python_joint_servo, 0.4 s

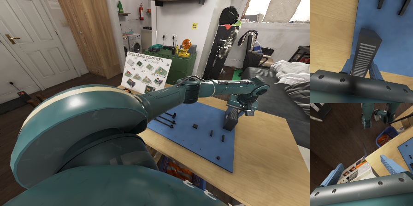R joints 114 67 -81 123 -64 110 -119, 328 -268 295, 1 1 -100, 0 100 1, 110. L joints 80 13 -78 42 66 -82 54, 666 175 70, 19 9 -98, -42 91 0, 40. Torso joints 377. Base. Head 57 40. Camera 75 71 495, 42 64 -64, 84 -54 0
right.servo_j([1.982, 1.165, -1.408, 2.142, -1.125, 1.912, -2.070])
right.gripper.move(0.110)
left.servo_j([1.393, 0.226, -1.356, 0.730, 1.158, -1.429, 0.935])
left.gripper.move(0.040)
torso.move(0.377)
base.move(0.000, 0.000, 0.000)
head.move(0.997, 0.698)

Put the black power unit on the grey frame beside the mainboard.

right.servo_j([1.984, 1.168, -1.407, 2.146, -1.123, 1.912, -2.068])
left.servo_j([1.409, 0.272, -1.345, 0.815, 1.160, -1.473, 0.965])
left.gripper.move(0.000)
